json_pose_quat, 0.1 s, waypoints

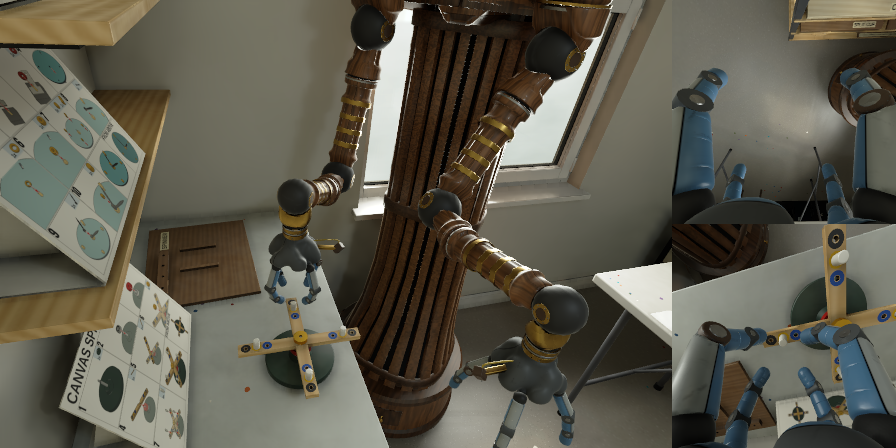R 578 -151 147, 0 0 -100, 98 -22 0, 72, tips 0 -47 178, 45 0 179, 0 45 178, -45 0 179. L 603 407 137, 0 0 -100, 0 -100 0, 195, tips 0 110 179, 110 0 179, 0 -110 179, -110 0 179. Base. Camera 1212 302 869, -74 -40 -55, -51 85 7
{"right": {"position": [0.578, -0.151, 0.147], "rotation": [0.000, 0.782, 0.624, 0.002], "gripper": 0.072, "thumb": [0.000, -0.047, 0.178], "index": [0.045, 0.000, 0.179], "middle": [0.000, 0.045, 0.178], "ring": [-0.045, 0.000, 0.179]}, "left": {"position": [0.603, 0.407, 0.137], "rotation": [0.001, -1.000, 0.000, 0.001], "gripper": 0.195, "thumb": [0.000, 0.110, 0.179], "index": [0.110, 0.000, 0.179], "middle": [0.000, -0.110, 0.179], "ring": [-0.110, 0.000, 0.179]}, "base": [0.000, 0.000, 0.000]}

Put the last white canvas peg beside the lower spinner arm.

{"right": {"position": [0.579, -0.149, 0.160], "rotation": [-0.002, 0.781, 0.625, -0.001], "gripper": 0.109, "thumb": [0.000, -0.064, 0.178], "index": [0.065, 0.000, 0.179], "middle": [0.000, 0.065, 0.178], "ring": [-0.065, 0.000, 0.179]}, "left": {"position": [0.603, 0.406, 0.138]}, "base": [0.000, -0.001, 0.001]}
